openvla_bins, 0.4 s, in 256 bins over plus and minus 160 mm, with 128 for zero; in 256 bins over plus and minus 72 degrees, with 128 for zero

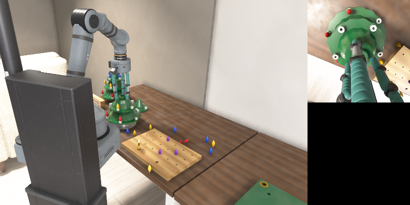R -168 -38 1293, -1 91 41, 90 -17 41, 51. Base. Camera 664, 1 -91 -41

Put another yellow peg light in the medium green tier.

144 116 114 128 121 125 58 128 128 128
